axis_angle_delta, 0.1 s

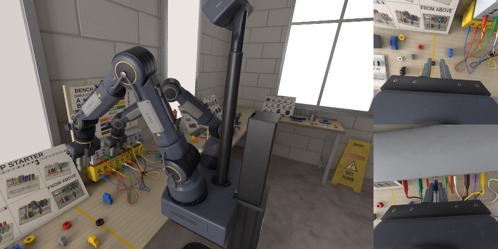R 586 80 179, 36 0 -93, -1 -100 0, 11. L 457 321 263, 26 0 -96, 0 -100 0, 21. Base. Camera -227 684 679, 47 -82 -32, -86 -50 4

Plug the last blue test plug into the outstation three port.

right position: 1.0 0.0 0.0; rotation: 0.21 -0.97 0.10 0.5; gripper: 0.0
left position: 0.0 0.0 0.0
base: 0.0 0.0 0.0
